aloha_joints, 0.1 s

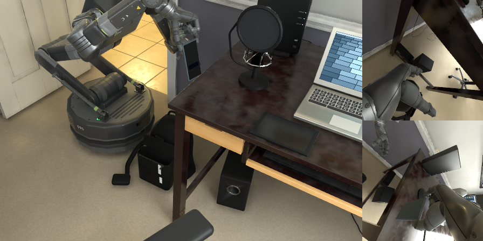R joints 140 45 -71 73 107 -83 -52, 684 -247 927, 42 -9 -90, 21 98 0, 44, tips 16 7 125, 15 86 125, 6 45 62, -12 42 67, -21 40 59. L joints 43 22 -29 144 -161 93 -55, 509 50 637, 35 -85 -39, -65 -52 56, 96, tips 15 12 123, 21 -106 124, 4 -106 125, -13 -107 122, -28 -104 102. Torso joints 15. Camera 1256 -1209 1506, -40 65 -64, 84 54 2
[0.756, 0.383, -0.503, 2.507, -2.817, 1.615, -0.958, 1.00, 0.015, 0.012, 0.123, 0.021, -0.106, 0.124, 0.004, -0.106, 0.125, -0.013, -0.107, 0.122, -0.028, -0.104, 0.102, 2.443, 0.793, -1.245, 1.266, 1.868, -1.457, -0.907, 0.46, 0.016, 0.007, 0.125, 0.015, 0.086, 0.125, 0.006, 0.045, 0.062, -0.012, 0.042, 0.067, -0.021, 0.040, 0.059, 0.015]

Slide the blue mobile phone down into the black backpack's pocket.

[0.756, 0.383, -0.503, 2.507, -2.818, 1.615, -0.958, 1.00, 0.015, 0.012, 0.123, 0.021, -0.106, 0.124, 0.004, -0.106, 0.125, -0.013, -0.107, 0.122, -0.028, -0.104, 0.102, 2.442, 0.816, -1.239, 1.300, 1.872, -1.455, -0.882, 0.30, 0.016, 0.022, 0.124, 0.016, 0.072, 0.124, 0.006, 0.045, 0.062, -0.012, 0.044, 0.076, -0.021, 0.041, 0.067, 0.016]
